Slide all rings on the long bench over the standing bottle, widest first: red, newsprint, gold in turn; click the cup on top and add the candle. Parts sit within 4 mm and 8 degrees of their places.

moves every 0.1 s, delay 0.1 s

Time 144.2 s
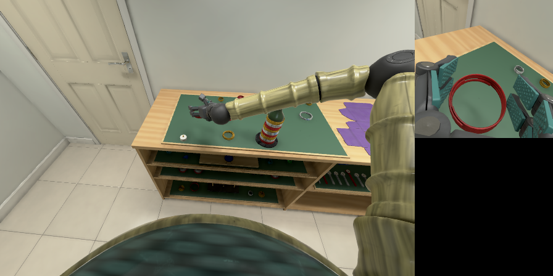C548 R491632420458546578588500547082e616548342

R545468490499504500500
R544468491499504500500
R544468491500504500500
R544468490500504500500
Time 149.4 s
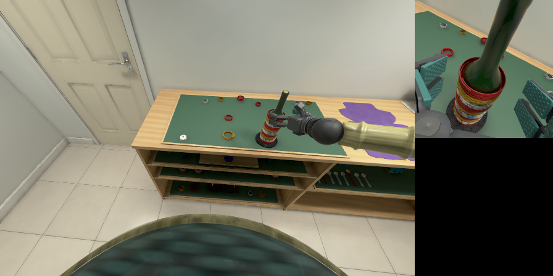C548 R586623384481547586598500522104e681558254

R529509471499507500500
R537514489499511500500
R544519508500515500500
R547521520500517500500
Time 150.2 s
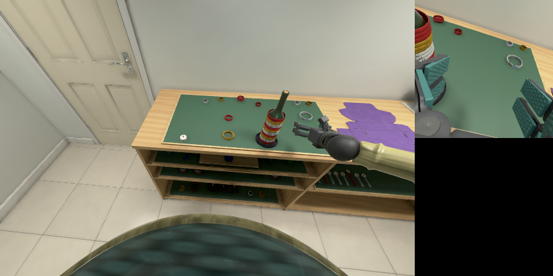C548 R618635384511547588599500488100e684567246

R534517543500515500500
R530516546500515500500
R526514549500514500500
R523513550499512500500
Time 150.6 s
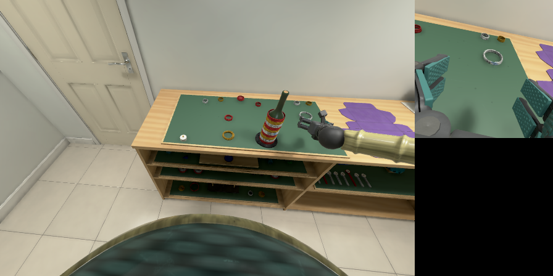C548 R634643401530547583594501466100e678559267

R522512550499512500500
R522512550500512499500
R522513551500512499500
R522512550500512500500
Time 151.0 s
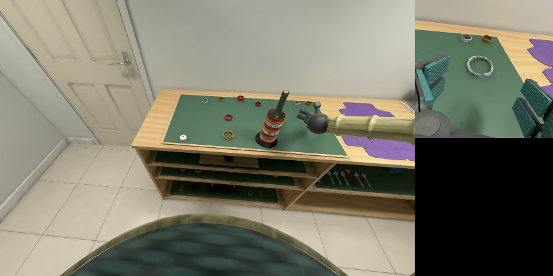C548 R646650425546547575585500448100e665556296

R520511545500510500500
R516509538500509500500
R511506528500507500500
R506503519501504500500
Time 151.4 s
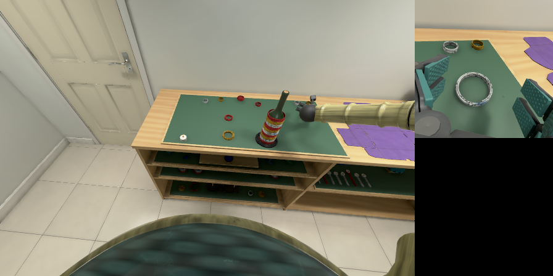C548 R654654441556547568578500437100e657559309

R502501509501502500500
hold
hold
hold
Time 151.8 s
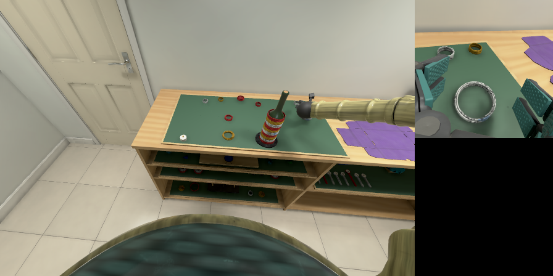C548 R656655446559547566575500434100e653560314

hold
R503505503
R506511507
R507518508
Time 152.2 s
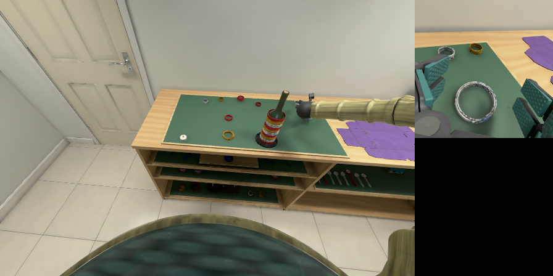C548 R657656447559547566575500434100e653561314

R507520508
R505517505
R502512501
R500507499
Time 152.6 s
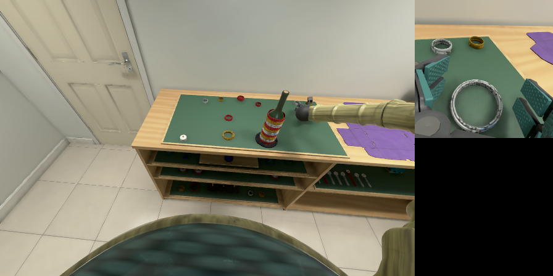C548 R660664450559547566575500434100e651566318

hold
hold
R499498500500500500477
R499499500
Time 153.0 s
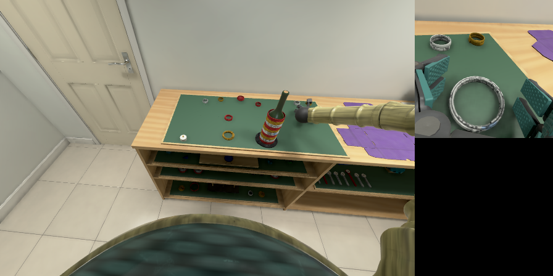C548 R660666450559547566575500434100e650567318

hold
hold
hold
hold
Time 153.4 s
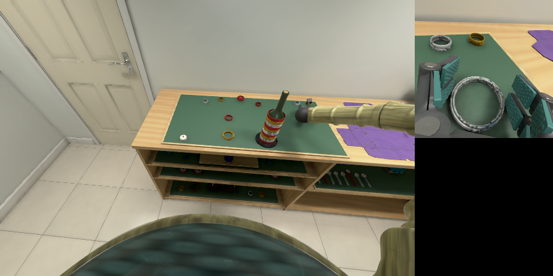C548 R660666450559547566575500434078e650567318

R500498500
R500492500
R499483500
R499473499
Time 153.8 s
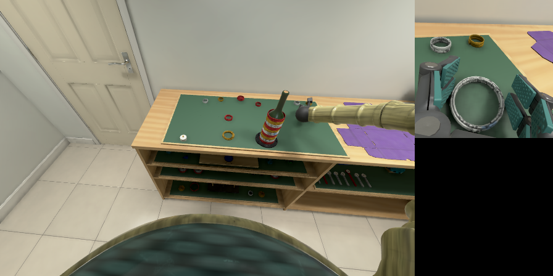C548 R660664450559547566575500434078e651567318

R499467499
R500472500
R499481500
R499491500
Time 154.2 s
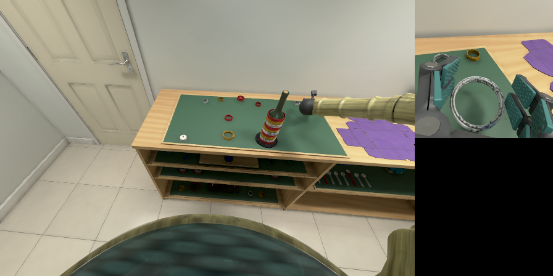C548 R660652450559547566575500434077e653560315

hold
hold
R494493497500498500500
R488486493500496500500
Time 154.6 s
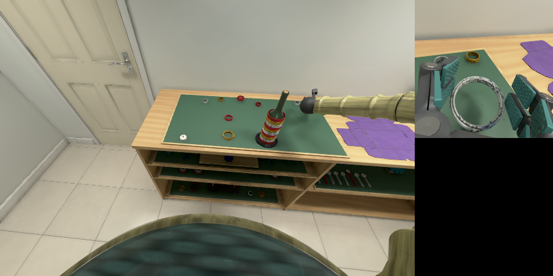C548 R659651450558547566575500434077e653559314

R479475486500493500500
R472468481500490500500
R467463479500488500500
R465462478500488500500
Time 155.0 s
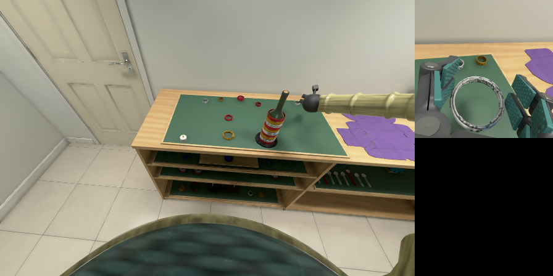C548 R650640444550547573582500443077e658553306

R464461478500488500500e513478470
R464460478500487500500
R464460477500487500500
R465461477500488500500
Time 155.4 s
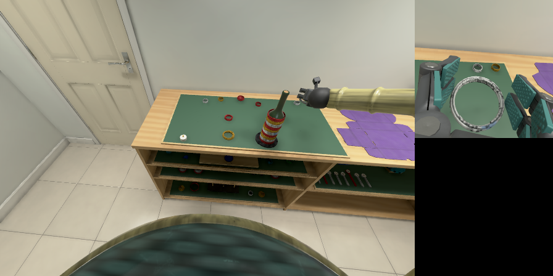C548 R635623434536547581591500459077e664544293

R465461478500488500500
R464461478500487500500
R464461477500487500500
R464461477500487500500
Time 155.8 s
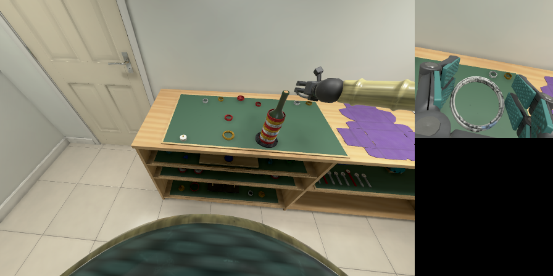C548 R619606424520547586597500477077e668538281

R464461478499487500500
R463463477499487499500
R460467475500487500500
R458472473500486500500
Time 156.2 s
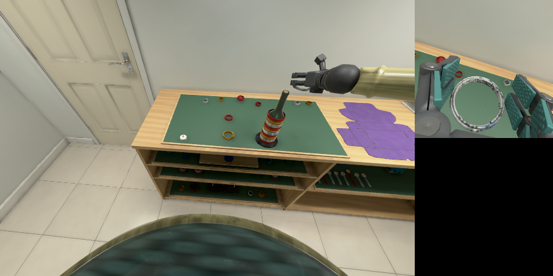C548 R604590414504547588600500495077e670532271

R458482474500485500500
R459490475500485500500
R467498480500488500500
R476503485500491500500
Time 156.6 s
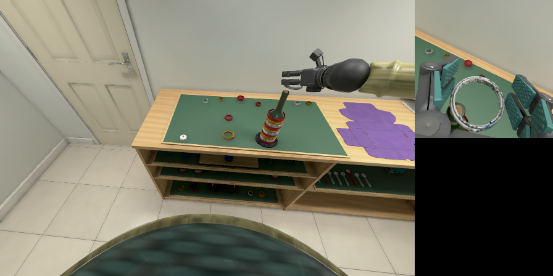C548 R587583403486547587599500516077e671529264

R487506492
R495506497
R499503500500499500500
hold
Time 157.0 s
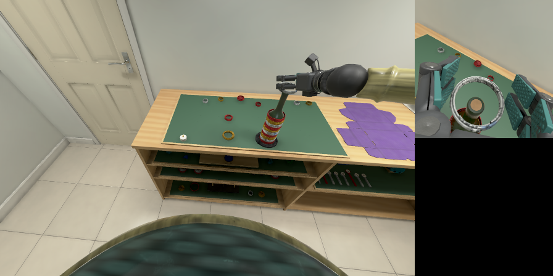C548 R582586400481547586598500522077e671530264

hold
hold
hold
R499506500
R499514499
